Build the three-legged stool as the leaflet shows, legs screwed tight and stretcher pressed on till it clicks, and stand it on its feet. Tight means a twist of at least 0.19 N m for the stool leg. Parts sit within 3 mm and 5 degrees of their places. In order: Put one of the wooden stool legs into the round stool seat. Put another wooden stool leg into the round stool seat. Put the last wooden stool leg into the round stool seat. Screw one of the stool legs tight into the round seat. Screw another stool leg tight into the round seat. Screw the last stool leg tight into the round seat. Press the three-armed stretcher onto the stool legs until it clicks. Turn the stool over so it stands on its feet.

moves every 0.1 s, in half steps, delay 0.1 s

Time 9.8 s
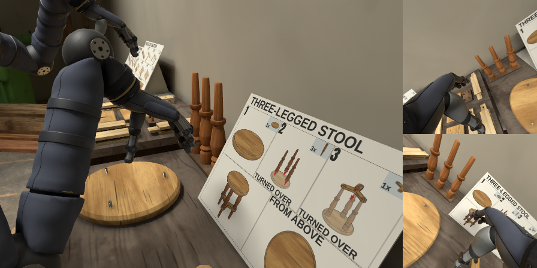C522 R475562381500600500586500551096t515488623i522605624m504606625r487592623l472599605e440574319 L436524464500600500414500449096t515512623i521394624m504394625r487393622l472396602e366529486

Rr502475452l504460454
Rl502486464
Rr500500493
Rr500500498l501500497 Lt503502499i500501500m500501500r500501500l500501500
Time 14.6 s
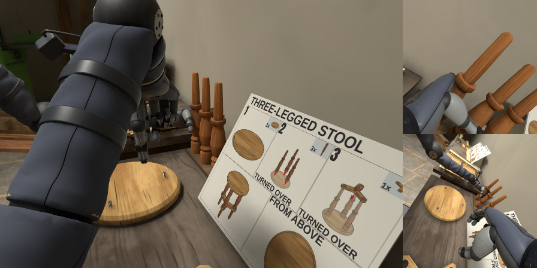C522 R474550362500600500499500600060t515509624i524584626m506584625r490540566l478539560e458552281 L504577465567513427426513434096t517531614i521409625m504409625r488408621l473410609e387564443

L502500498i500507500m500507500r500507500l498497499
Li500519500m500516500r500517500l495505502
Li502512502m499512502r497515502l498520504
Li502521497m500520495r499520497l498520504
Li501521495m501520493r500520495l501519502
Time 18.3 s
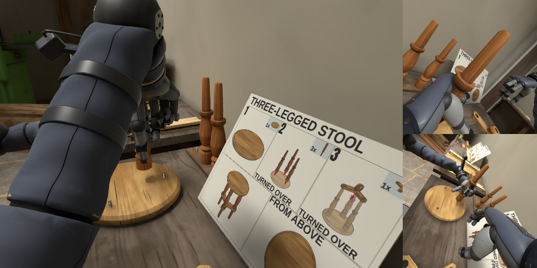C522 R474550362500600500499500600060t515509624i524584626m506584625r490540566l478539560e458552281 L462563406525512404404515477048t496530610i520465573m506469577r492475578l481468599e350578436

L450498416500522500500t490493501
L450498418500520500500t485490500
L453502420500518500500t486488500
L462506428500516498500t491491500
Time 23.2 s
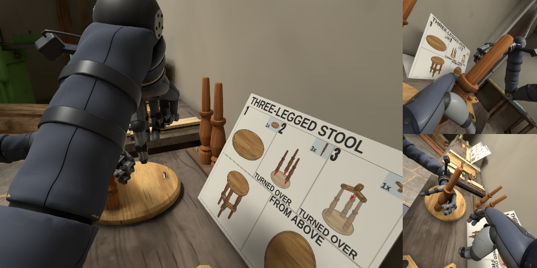C522 R474550362500600500499500600060t515509624i524584626m506584625r490540566l478539560e458552281 L444572380501512401401515500095t508532611i521431615m504414623r488410622l473413610e341579429

L498492540502500502500t501498503i500496504m500496502
L499492548t497497503i500495504
L498492564t497499500i500495503
L500490583i500494503
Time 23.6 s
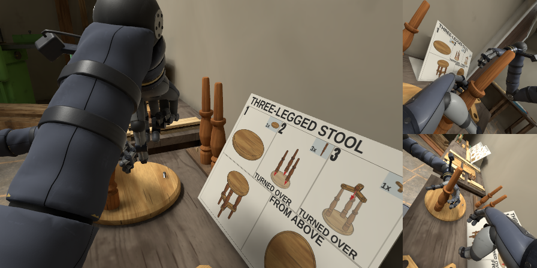C522 R474550362500600500499500600060t515509624i524584626m506584625r490540566l478539560e458552281 L444570390501513401401514500096t512529615i521425620m504409626r488409622l473411609e340578434

L502486593500498500500i500494503
L506482596500496500500i500494502
L520478592500486500500i500494502
L537474587500476500500i500494502
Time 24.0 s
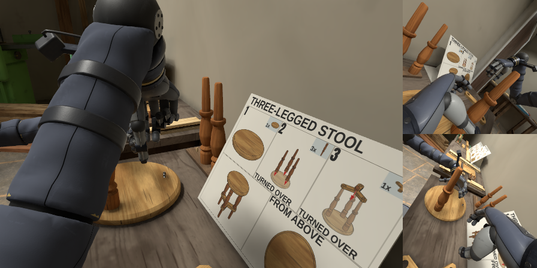C522 R474550362500600500499500600060t515509624i524584626m506584625r490540566l478539560e458552281 L445567410504513401401514497096t511530614i521418623m504409626r488409622l473411609e341575443

L548476584500474500500i500494501
L550480584498476500500i500495501
L550486586498476500500
L550492586500474500500
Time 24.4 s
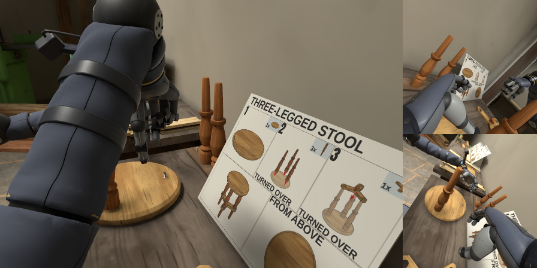C522 R474550362500600500499500600060t515509624i524584626m506584625r490540566l478539560e458552281 L456562429523512403403514479096t511530614i521410625m504409626r488409622l473411609e346573447

L550500586500474500500
L552506585500474500500
L552514583500472500500
L555520579502470500500
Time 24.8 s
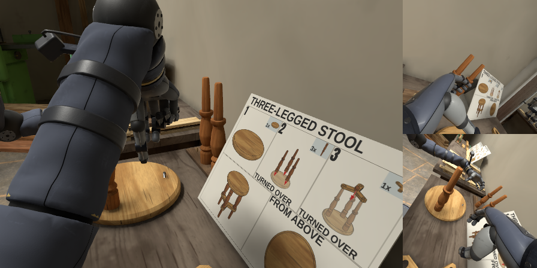C522 R474550362500600500499500600060t515509624i524584626m506584625r490540566l478539560e458552281 L468562448541512409409514461096t511530614i521410626m504409626r488409622l473411609e354572450

L558528574502470502500
L563532566500470500500e549494497
L570540555500470500500
L572540543500472500500
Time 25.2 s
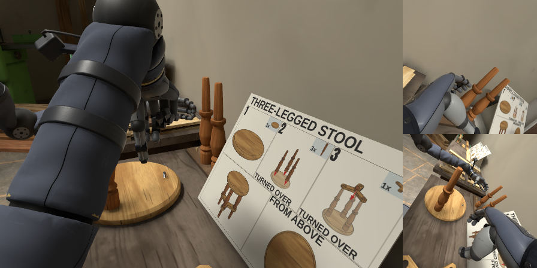C522 R474550362500600500499500600060t515509624i524584626m506584625r490540566l478539560e458552281 L482569464559512420420514442096t511530614i521410626m504409626r488409622l473411609e364570450

L545526523500482502500
L516510504
L500502500502498500500
hold
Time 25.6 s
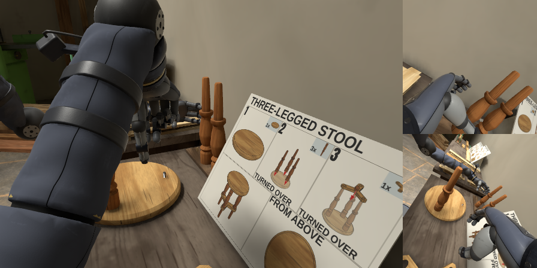C522 R475550362500600500499500600060t515509624i524584626m506584625r490540566l478539560e458552281 L491573468567512427426513434096t511530614i521410626m504409626r488409622l473411609e372569448

hold
L500500498
hold
L510500487
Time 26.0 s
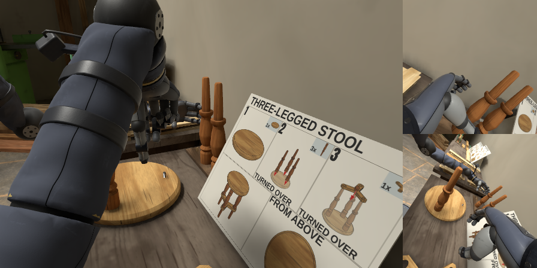C522 R475550362500600500499500600060t515509624i524584626m506584625r490540566l478539560e458552281 L491573468567513427426514434096t511530614i521410626m504409626r488409622l473410609e372569447

L531504468
L550508449
L558512440
L560510436
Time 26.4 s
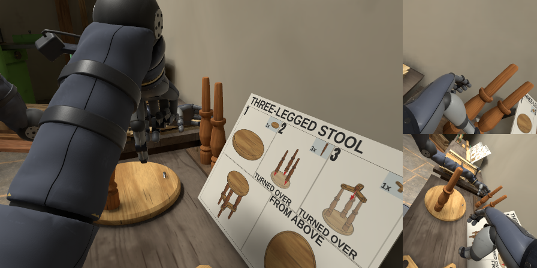C522 R474550362500600500499500600060t515509624i524584626m506584625r490540566l478539560e458552281 L498574460567512427426514434096t511530614i521410626m504409626r488409622l473410609e377569444

L560510436
L551508445
L537508459
L522504477
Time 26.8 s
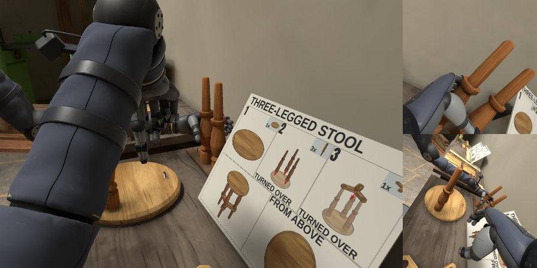C522 R474550362500600500499500600060t515509624i524584626m506584625r490540566l478539560e458552281 L510577447567512427426514434096t511530614i521410626m504409626r488409622l473410609e387567436

hold
L500500500t498500500
Lt499500500
hold
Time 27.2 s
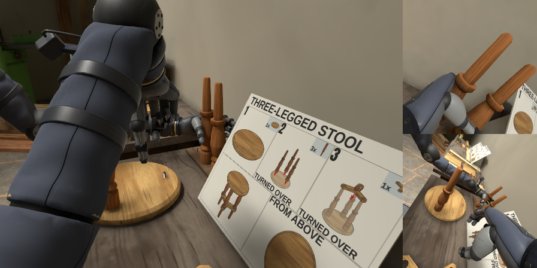C522 R474550362500600500499500600060t515509624i524584626m506584625r490540566l478539560e458552281 L512577446567512427426514434096t510530614i521410626m504409626r488409622l473410609e389567435

L500500498t505501500i500515500m500515500r500515500l496499500
Lt507501500i501514501m499513502r498516501l495514503
Li501521498m500520496r498521498l498520504
Li501521496m501520494r499520495l499520503
L500500502i500520495m501520493r501519494l504518500
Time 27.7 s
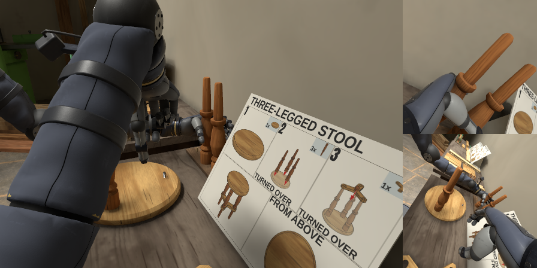C522 R474550362500600500499500600060t515509624i524584626m506584625r490540566l478539560e458552281 L512577445567513427426514434088t516531614i522428625m504427625r486428622l469425612e389567434

Li499519493m501518491r502518492l505518498
Li498518491m500517490r503517491l507517497
Li498517490m500516489r502516490l507516495
Li498516488m501514487r502515489l507516493
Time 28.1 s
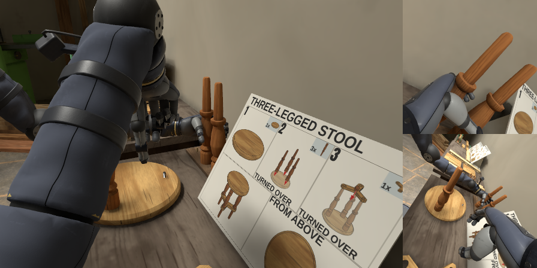C522 R474550362500600500499500600060t515509624i524584626m506584625r490540566l478539560e458552281 L512577446567513427426514434064t517531614i521453616m504451613r489452611l475446610e389567435

Li498513489m501513487r501513487l506515492
Li499509490m500512486r502512487l504512492
Li499505492m500510485r502511486l504508493
Lt501500500i500502494m500508486r502509485l505507493
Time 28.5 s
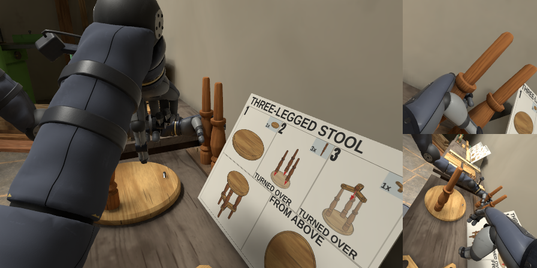C522 R474550362500600500499500600060t515509624i524584626m506584625r490540566l478539560e458552281 L512577446567513427426514434048t517531614i519469603m505467597r491468596l480464601e389567435

Lt504501500i500501494m500504489r501507486l503508492
Lt505500500i500501494m500501491r500503489l502508491
Lt505501499i500501494m500499493r500501491
Lt505501498i500500494m500498494r500500492l501502495
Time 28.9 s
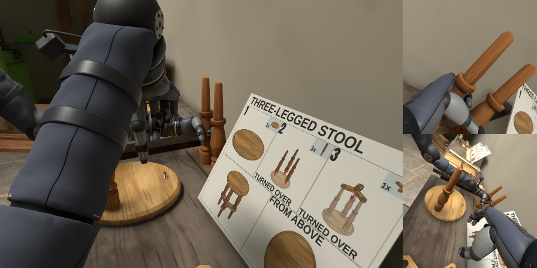C522 R475550362500600500499500600060t515509624i524584626m506584625r490540566l478539560e458552281 L512577446567512427426514434045t521531614i519470595m505472582r492476581l481472592e389567434

L498494500t505502498i500500494m500497494r500500492
L498486500
L498472502t491499502i500499494m500497495r500499493
L498456502t493498502i500499494m500497494e484500524
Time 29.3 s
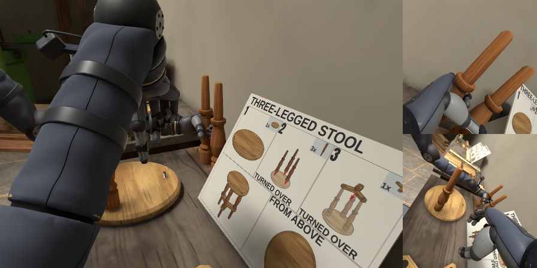C522 R475550362500600500499500600060t515509624i524584626m506584625r490540566l478539560e458552281 L512575446567512427426514434048t526533612i519470588m505470578r492475579l481473589e389567435

L483454495500504500500t495498502i500499494m500498493e471504530
L456464485500514500500t497502498i500499495m501499492r499499494e455512530
L438480468500522500500t500503497i500498494m501500490e446518524
L433486447500526500500t501503497i500498495m500500489e441514527
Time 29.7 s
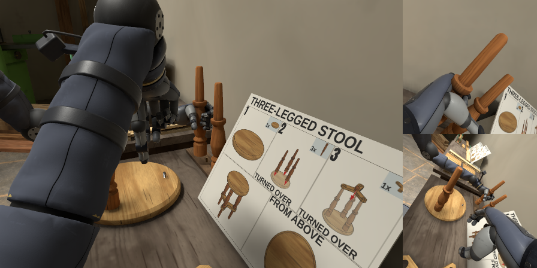C522 R475550362500600500499500600060t515509624i524584626m506584625r490540566l478539560e458552281 L505567443563512423422514439047t519530615i519469580m506468575r492475577l481473589e383568440

L436488430500526498500e444512522
L441488424500526498500
L441488424500528498500t501498502i501498495
L438488428500528498500t506497503
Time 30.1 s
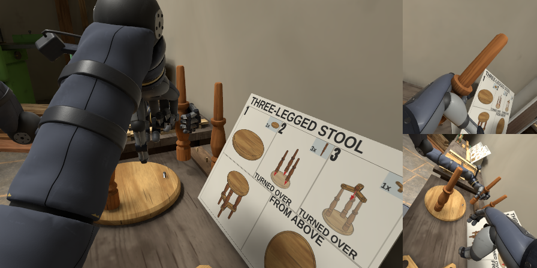C522 R474550362500600500499500600060t515509624i524584626m506584625r490540566l478539560e458552281 L491564428547512413412514455050t520533612i519467576m506468574r492475577l481473589e371571444

L440490432500526498500t506496503i501497495
L445494437500526498500t506497502i500497496
L459504451500520498500t503499500i500497496
L480518473t502503498i500497495
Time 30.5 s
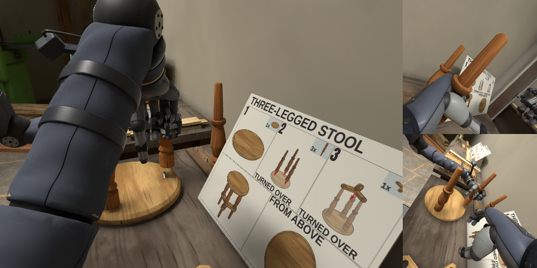C522 R474550362500600500499500600060t515509624i524584626m506584625r490540566l478539560e458552281 L478563414530511405405516472048t527529615i520464571m506468574r492475577l481473589e363574444

L493518491
L498510500502502500500t492503498i500497495
Lt489503498
Lt493502497
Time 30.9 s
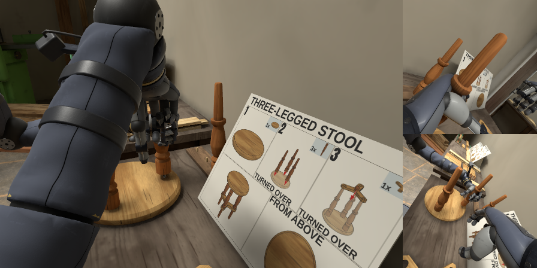C522 R474550362500600500499500600060t515509624i524584626m506584625r490540566l478539560e458552281 L476566412528512405405516474052t524532613i520463570m506468574r492475577l481473589e361575442

Lt499502498
L500496498t500500499
L502490498t506498502
L502488500
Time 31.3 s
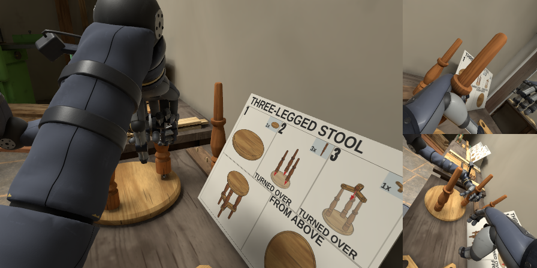C522 R474550362500600500499500600060t515509624i524584626m506584625r490540566l478539560e458552281 L476566411527512405405516475053t520534611i520463571m506468574r492475577l481473589e361575442

hold
hold
hold
L500502500t488499500
L500504500t482498500
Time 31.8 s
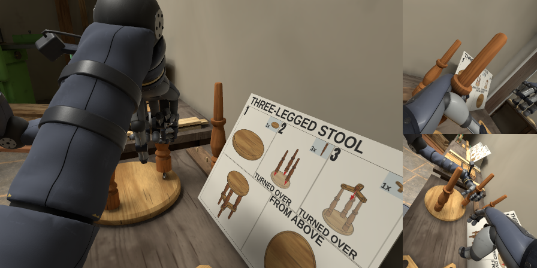C522 R474550362500600500499500600060t515509624i524584626m506584625r490540566l478539560e458552281 L476565411527512405405516475051t526532613i520463571m506468574r492475577l481473589e362574443

L498506500
L498508500t493500499
L500508500
L500506500
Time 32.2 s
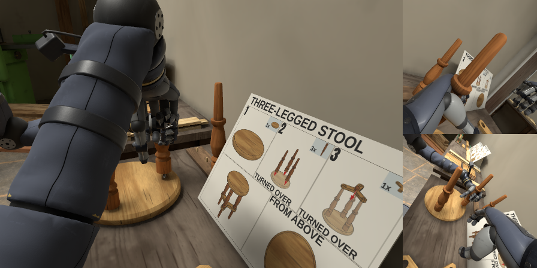C522 R474550362500600500499500600060t515509624i524584626m506584625r490540566l478539560e458552281 L476566411528512405405516474050t509530613i520463571m506468574r492475577l481473589e362575442

L500504500
L500504500
L500506500
L498506500
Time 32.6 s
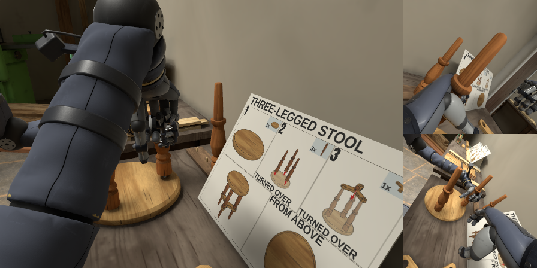C522 R474550362500600500499500600060t515509624i524584626m506584625r490540566l478539560e458552281 L476567411527512405405516474051t510531613i520463571m506468574r492475577l481473589e362575441

hold
hold
hold
L500502500
L500506500
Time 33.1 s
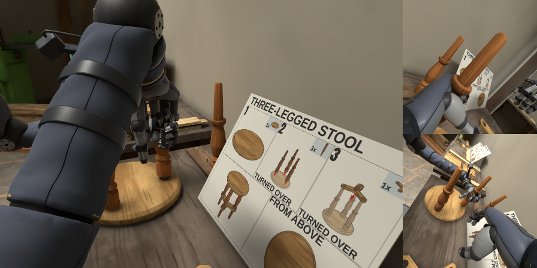C522 R474550362500600500499500600060t515509624i524584626m506584625r490540566l478539560e458552281 L476568411527512405405516474051t510531613i520463571m506468574r492475577l481473589e362575441

L500510500
L500510500
hold
L500504502
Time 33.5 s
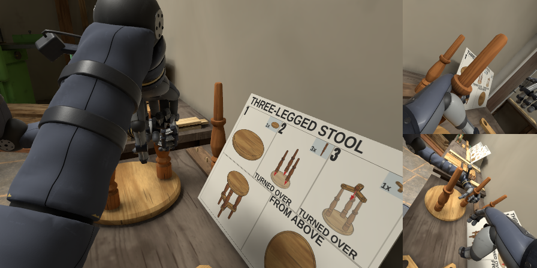C522 R474550362500600500499500600060t515509624i524584626m506584625r490540566l478539560e458552281 L476570411527512405405516475051t510531613i520463571m506468574r492475577l481473589e362575440

hold
L500502502
Lt503500501i500502505m500501508r500498510l501493508
Lt506499502i500501507m500496514r499493515l500487511
Li501496512m500495514r498493515l501486511
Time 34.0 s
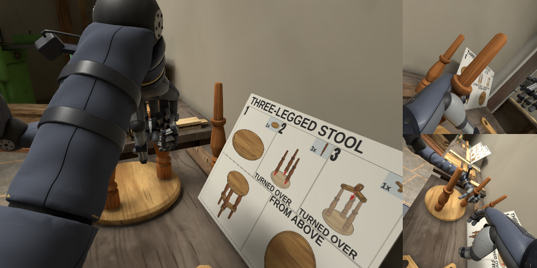C522 R474550362500600500499500600060t515509624i524584626m506584625r490540566l478539560e458552281 L476570411527513405405516475050t510531613i520463571m506468575r492475578l480472591e362575441

Lt506498501i501495512m499493514r498491514l501485509
Lt506499500i501494512m499491514r499489513l502484508
Lt505501499i501492511m499490513r499488513l502483506
Lt505503499i500491512m500489513r499486512l502482505
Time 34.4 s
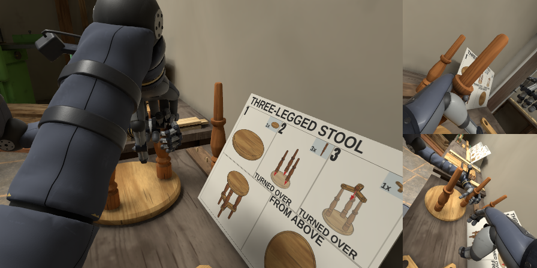C522 R474550362500600500499500600060t515509624i524584626m506584625r490540566l478539560e458552281 L476570412528513405405516475054t518529615i521459586m505462594r490464598l478455604e362575441

Lt505502499i500490511m500487512r498485511l504483503
Lt505501499i500489510m500486511r500484510l504488502
L501500496t504502497i500487509m499485510r500483508l503492501
Lt505502497i500489508m499483509r500482507l503494501
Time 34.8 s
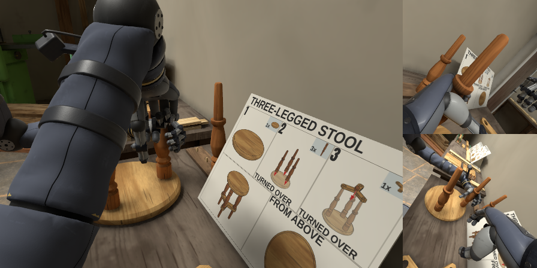C522 R474550362500600500499500600060t515509624i524584626m506584625r490540566l478539560e458552281 L476570412528512405405516475069t525531614i521448600m505446610r489446613l477436610e362575441

Lt507502498i500492507m499482508r499481505l502495501
Lt509501499i500495505m500483506r499483504l502495501
L500500498t508500500i500496505m500487505r499486503l501494500
L497500508500502500500t502498502i500496505m500490504r499490502l500492499
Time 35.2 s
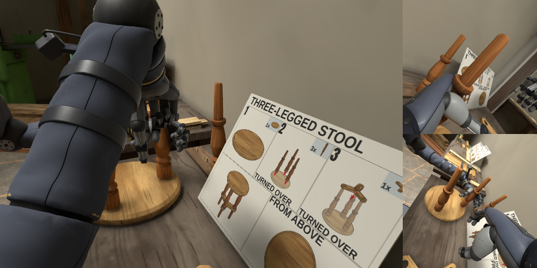C522 R474550362500600500499500600060t515509624i524584626m506584625r490540566l478539560e458552281 L476570412528512405405516475088t532533611i521436610m504425621r488423621l479429611e362575440

L493502517500504502500t498498502i500496504m500493503r500492502l499490499
L490502527t499499501i500496504m500492503r500493501l499491499
L489502535498502502500t504501499i500496504m500494501r500495500l497491499
L488500539498506502500t506501499i500496504r500498499l496490498
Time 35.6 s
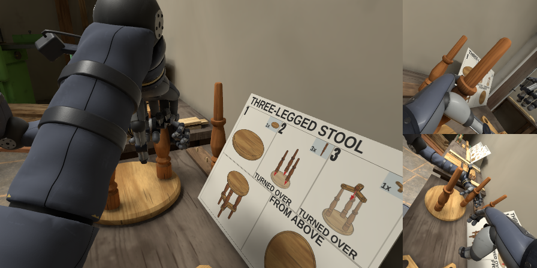C522 R474550362500600500499500600060t515509624i524584626m506584625r490540566l478539560e458552281 L475571415526513404404515476094t534532613i521431615m504414625r488411623l478418610e361574442

L489496543500508502500i500496504l495492498
L488492563502512502500i500495503m500499500r500500499
L485490583500514500500i500495503r500499499
L492488594500512500500i500494503l499497499
